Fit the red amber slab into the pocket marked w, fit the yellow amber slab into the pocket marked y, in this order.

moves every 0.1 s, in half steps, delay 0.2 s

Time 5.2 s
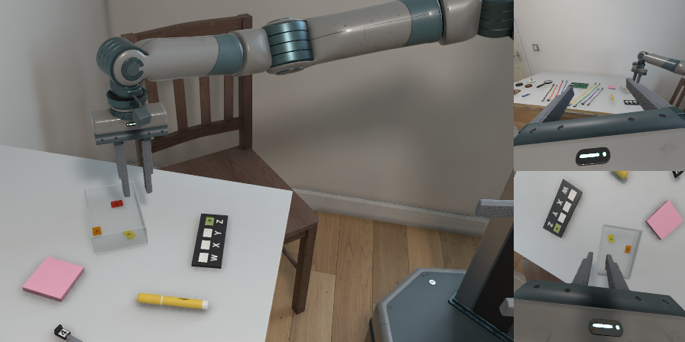C538 R454677452503599490405500468031e525618502 L578616362401507507506482598128e690682366

R504542500
R504528502
R504514502
hold
hold
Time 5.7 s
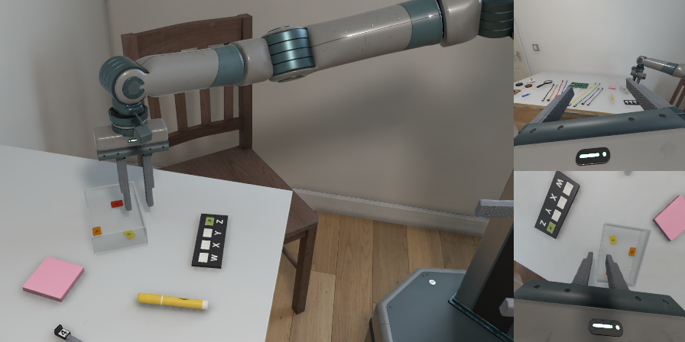C538 R454685452504599490405500468031e526622501 L578616362401507507506482598128e690682366

hold
R504498500500500500469
hold
hold
R504496500
hold
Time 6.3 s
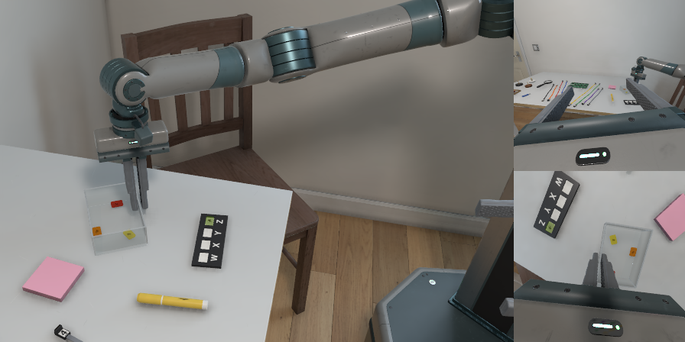C538 R454686452504599490405500468003e526622501 L578616362401507507506482598128e690682366

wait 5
R510496502
R516496503500502500500
R526496505500504500500
R534496509500506500500
R538496509500506500500
R540496511500506500500
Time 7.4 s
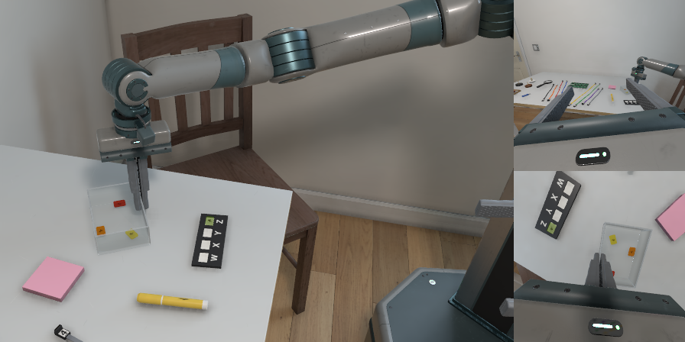C538 R455686453503599490405500468003e526624504 L578616362401507507506482598128e690682366

R536496509
R532496507500504500500
hold
R514496502500502500528
hold
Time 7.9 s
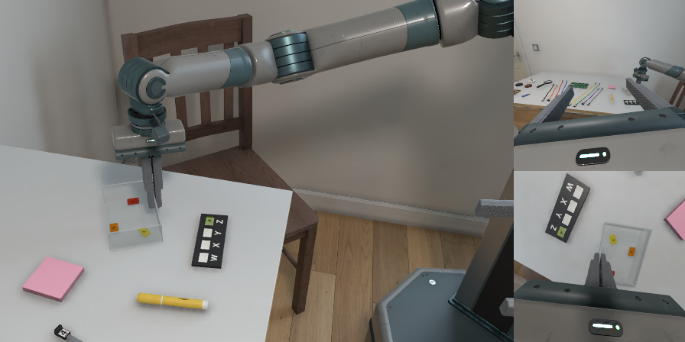C538 R462686454503599490404500472003e528629512 L578616362401507507506482598128e690682366

hold
hold
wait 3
R500480506
R496462512e492476504
R483446519
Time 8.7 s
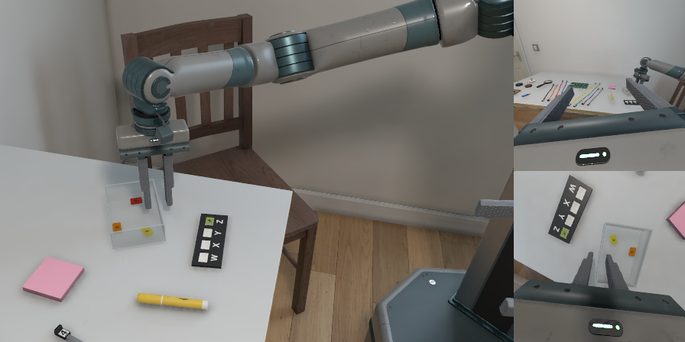C538 R463686454503599490404500473031e528630514 L578616362401507507506482598128e690682366

R465440523
R453452520
R447468516
R454484510
R466490509
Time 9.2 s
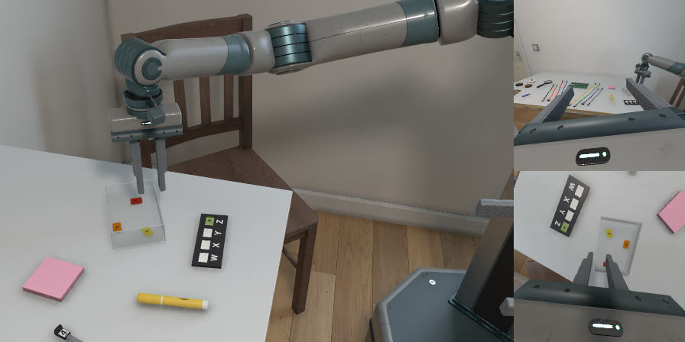C538 R459678458503599490404500473031e526623513 L578616362401507507506482598128e690682366

R482494505
hold
hold
hold
hold
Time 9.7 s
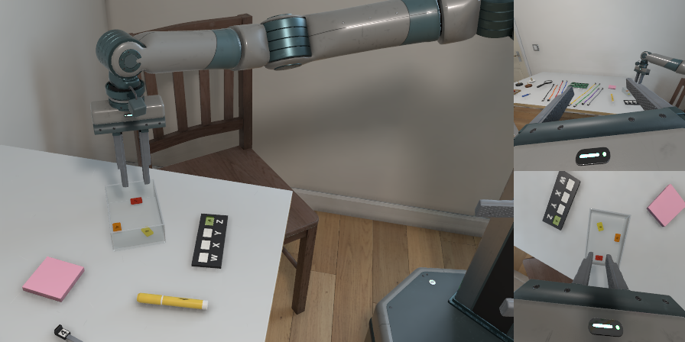C538 R452676459503599490404500473031e524618507 L578616362401507507506482598128e690682366

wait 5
R502514502
R502532504
R500552504
R500564504
R500566504
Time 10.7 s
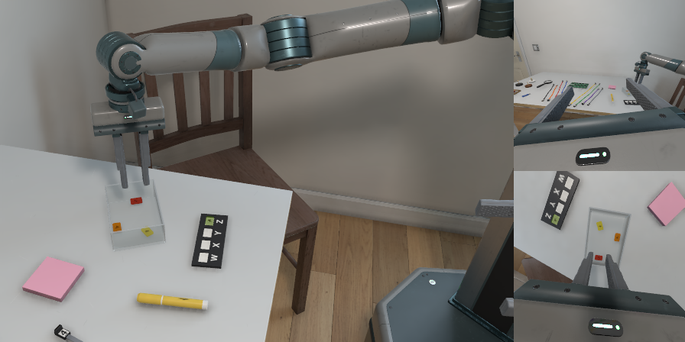C538 R452678459503599490404500473031e525618506 L578616362401507507506482598128e690682366

R502562506
R502546506
R502530504
R502516502
hold
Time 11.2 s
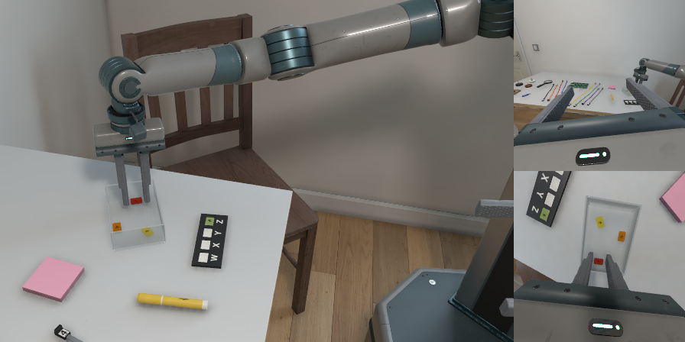C538 R451690460503599490404500473031e526623504 L578616362401507507506482598128e690682366

hold
hold
R504498500498500500500
hold
hold
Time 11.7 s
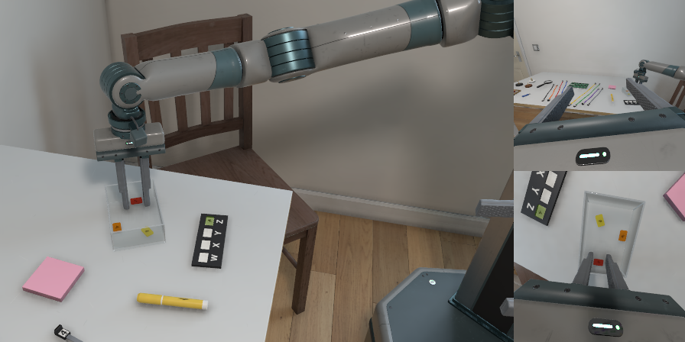C538 R451692460503599490404500473031e526624504 L578616362401507507506482598128e690682366

R504494500
hold
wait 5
R504496500500500500484
hold
hold
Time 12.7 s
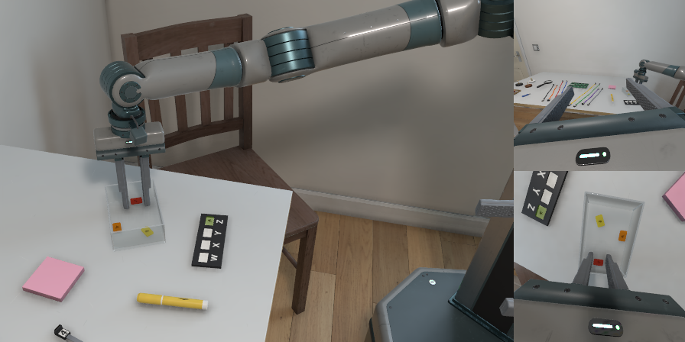C538 R451692460503599489404500473031e526624504 L578616362401507507506482598128e690682366

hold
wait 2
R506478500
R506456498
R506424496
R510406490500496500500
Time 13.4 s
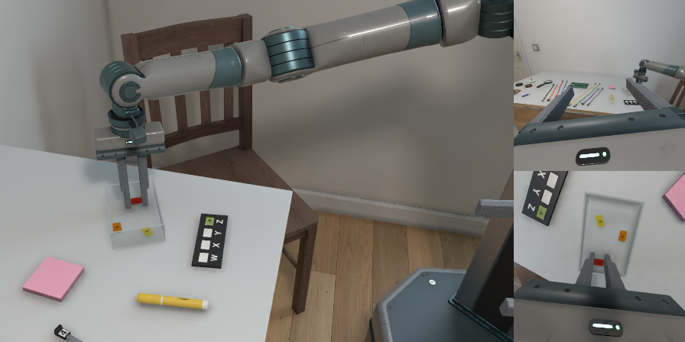C538 R451692460503599489404500473023e526623504 L578616362401507507506482598128e690682366

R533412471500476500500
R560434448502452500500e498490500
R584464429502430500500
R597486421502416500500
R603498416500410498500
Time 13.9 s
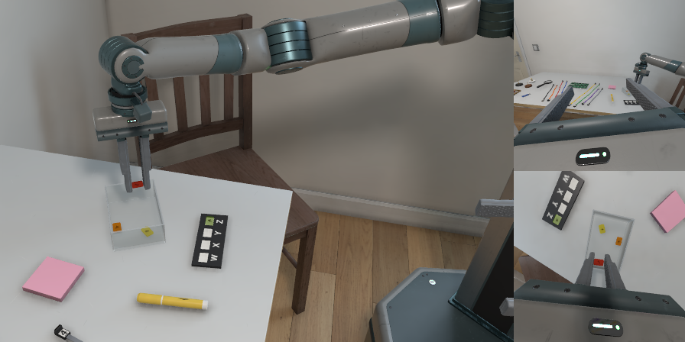C538 R454677456503599490407499464024e525620507 L578616362401507507506482598128e690682366

R607504414500408498500
R607506414500406498500
R607508414500408498500
R601518418500410498500
R593528423500418498500
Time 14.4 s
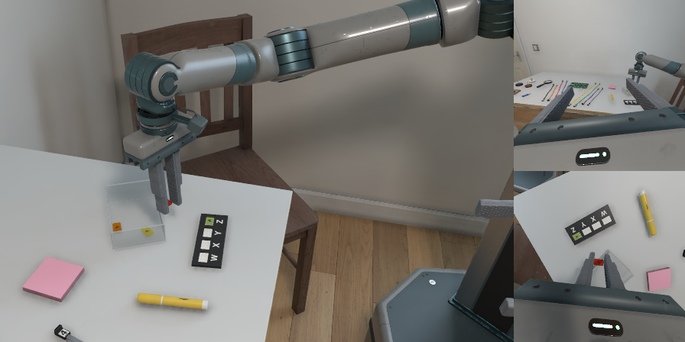C538 R473676441508600494442500419023e526625505 L578616362401507507506482598128e690682366

R574546441500436498500e513522462
R553558460500456498500
R529556479
R514546492498488500500
R506526498
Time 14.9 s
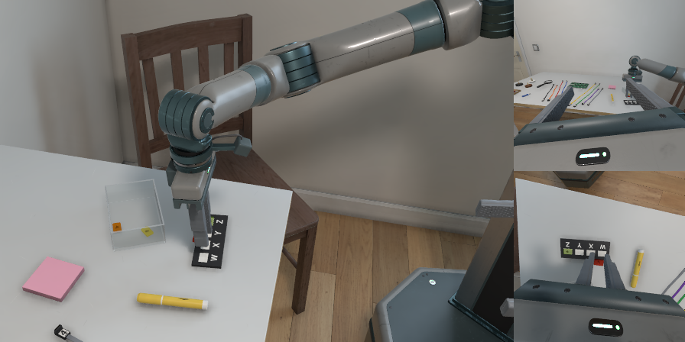C538 R489683427510599499489501401023e528629498 L578616361401507507506482598128e690682366

R504512500
hold
hold
hold
hold
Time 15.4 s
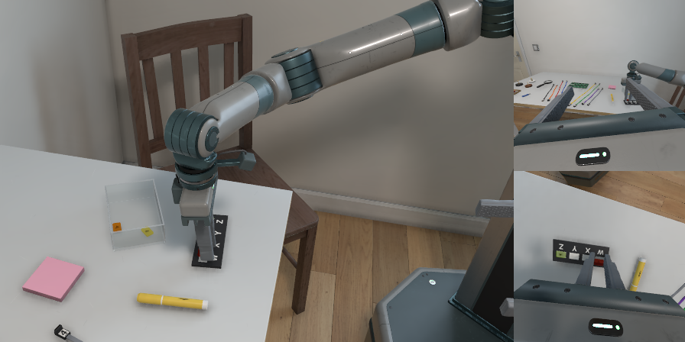C538 R490689426510599499494500400023e530632498 L578616362401507507506482598128e690682366

hold
R502498500
R500500502
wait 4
R502496500
hold
hold
hold
R506502498
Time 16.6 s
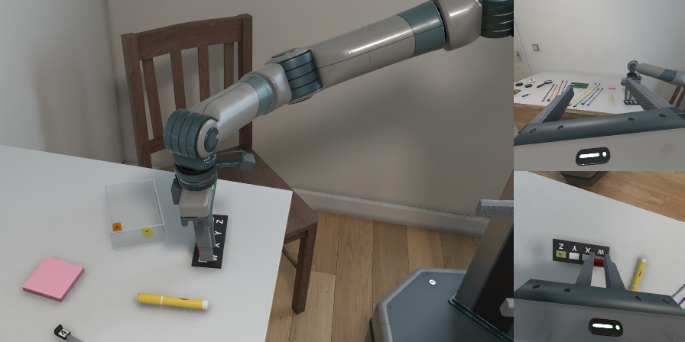C538 R490689426510599499494500400023e530632498 L578616361401507507506482598128e690682366

R508506498
R510508498
R508508498
R506506498
R502506498
R502504500
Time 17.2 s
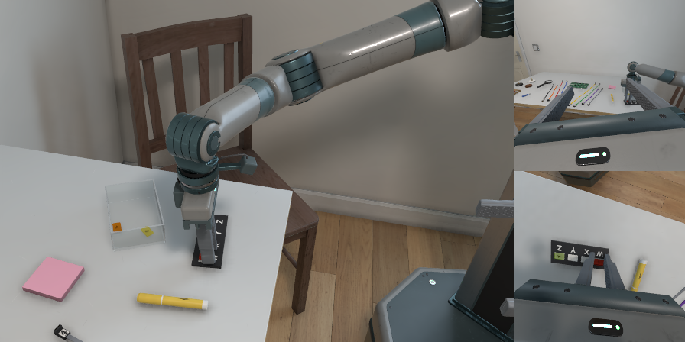C538 R491691425510599499494500400023e530633497 L578616361401507507506482598128e690682366

hold
hold
hold
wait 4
R502496500500500500510
R502496500500500500507
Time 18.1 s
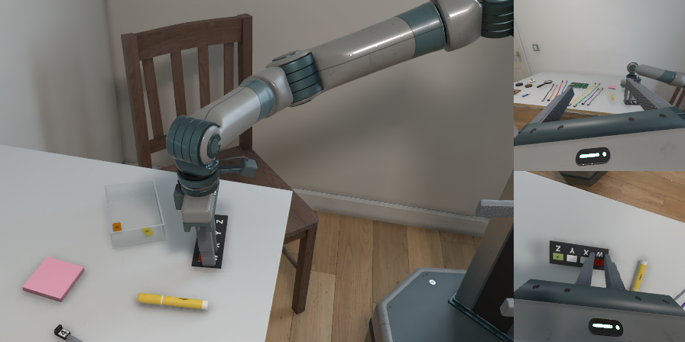C538 R491692425510599499494500400023e530633497 L578616361401507507506482598128e690682366

hold
hold
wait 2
R502476502
R498454502500502500500
R484426511500510500500
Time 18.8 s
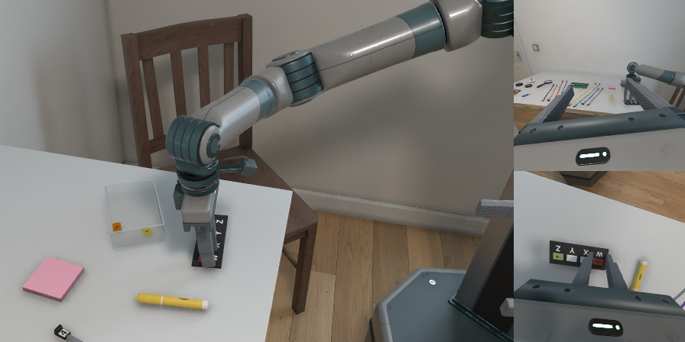C538 R491692425511599499494500400030e530633497 L578616361401507507506482598128e690682366

R465412519500524500500
R435424536500544500500
R408446549500564500490
R390472560500578500500
R382484564500582500500
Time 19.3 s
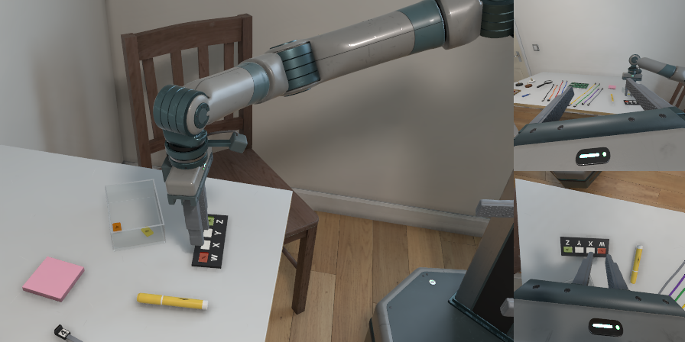C538 R484679428510599498480500402028e528627497 L578616361401507507506482598128e690682366

R390492562500578502500
R402494555502570502500
R423496543502556502500
R443496532502542502500
R465496521500526502500
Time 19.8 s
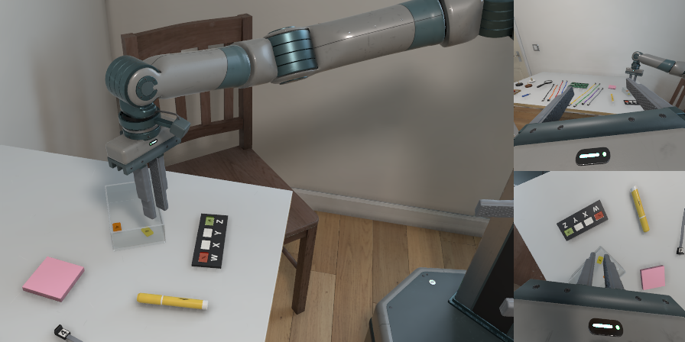C538 R463676440509599493435500424020e526619496 L578616362401507507506482598128e690682366

R480496513
R492498506500506502500
hold
hold
hold
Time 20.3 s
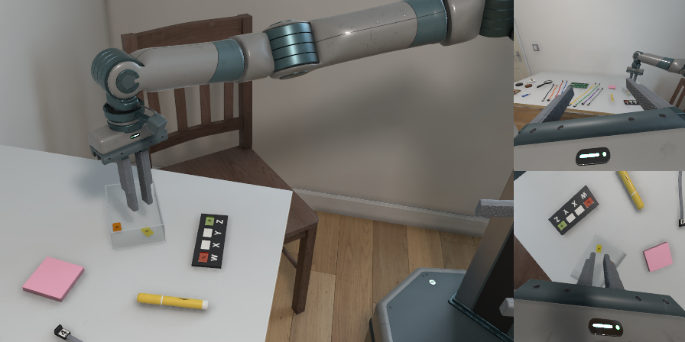C538 R457676443508599492424500435020e525615492 L578616362401507507506482598128e690682366

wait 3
R506496502
hold
hold
R506496500
hold
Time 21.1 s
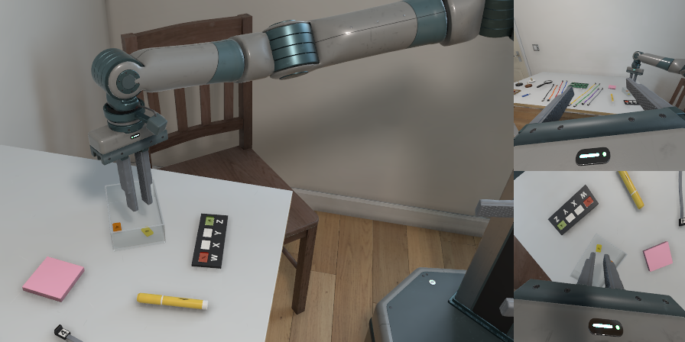C538 R457676443507599492424500435020e525615492 L578616362401507507506482598128e690682366

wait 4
R506514500
R506530500
R508552500
R508564500
R510566498500500502500
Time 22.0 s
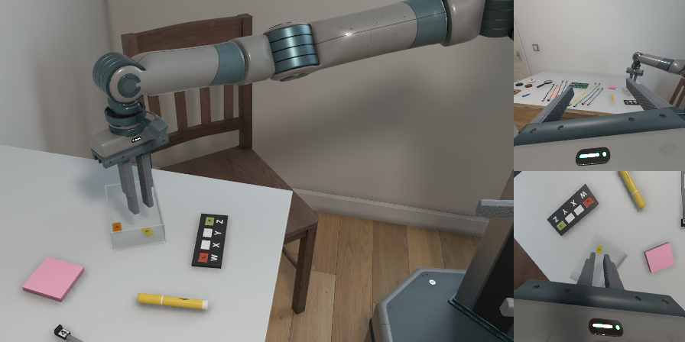C538 R457679443507599492424500435020e526616492 L578616362401507507506482598128e690682366

R510560500
R508546500
R506530500
R504518500
hold
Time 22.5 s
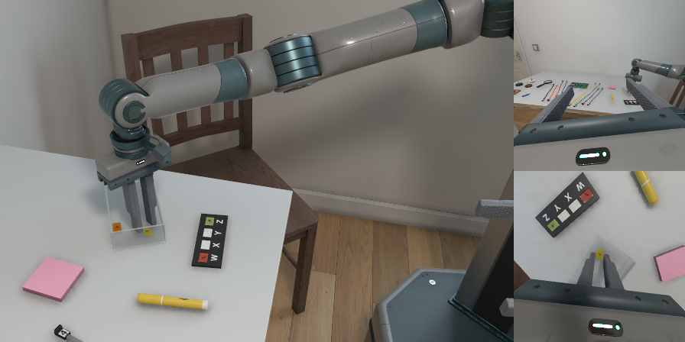C538 R458691443507599492424500435020e527621491 L578616362401507507506482598128e690682366

R504500502
hold
hold
hold
R504498502
R504496502
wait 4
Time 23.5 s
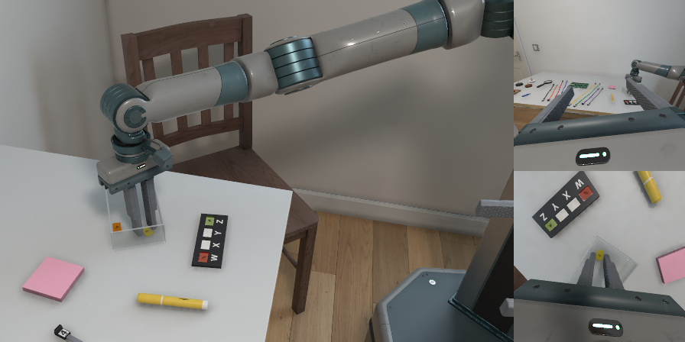C538 R458692443507599492424500435020e528622491 L578616362401507507506482598128e690682366

hold
R504494500
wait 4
R504496502500500500488
hold
hold
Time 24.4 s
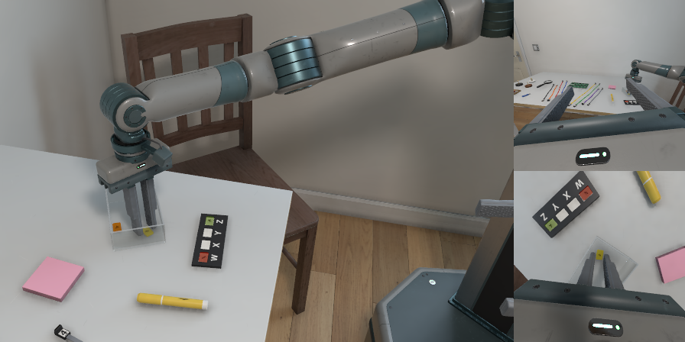C538 R458692443507599492424500435020e528622491 L578616362401507507506482598128e690682366

hold
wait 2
R504476500
R502454502e492474502
R500422502
R502404504500504500500
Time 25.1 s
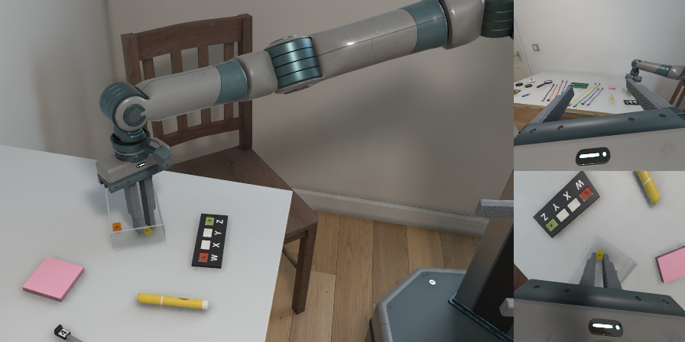C538 R458691443507599492424500435015e527622491 L578616362401507507506482598128e690682366

R524416503500516500500
R548442504500532498500
R568470508500544498500
R588488509498558498500
R608498510498570498500
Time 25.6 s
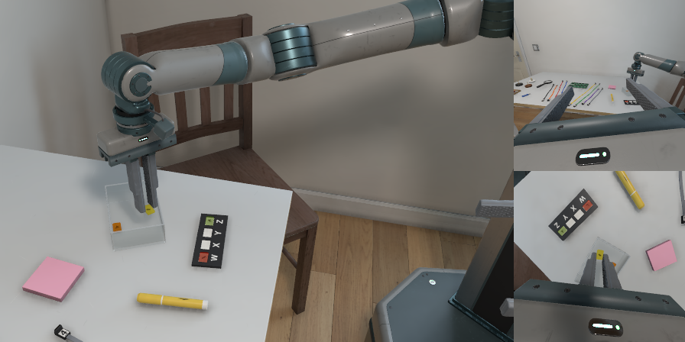C538 R461677443505600492418500443015e525619497 L578616361401507508506482598128e690682366

R622512510498580498500
R628524510500582498500e531576583
R612542508500572498500
R584558507500554496500
R554562504500534496500
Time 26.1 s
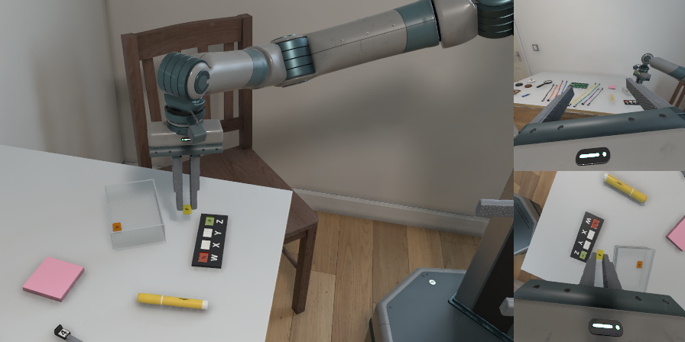C538 R481678445500599490401499486015e529633516 L578616362401507508506482598128e690682366

R528556501
R514538500
hold
hold
hold
